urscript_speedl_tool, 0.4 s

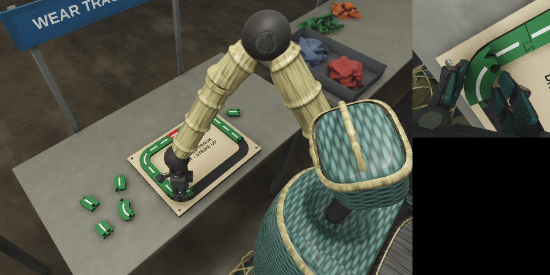R -96 1029 561, 0 100 0, 5 0 100, 51. Base. Camera 1090, 0 78 63, 100 0 0

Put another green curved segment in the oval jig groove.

speedl(in_tool([0.002, 0.001, 0.023, 0.00, 0.00, 0.01]), a=5)
rq_move(157)
set_base([0.000, 0.000, 0.000])
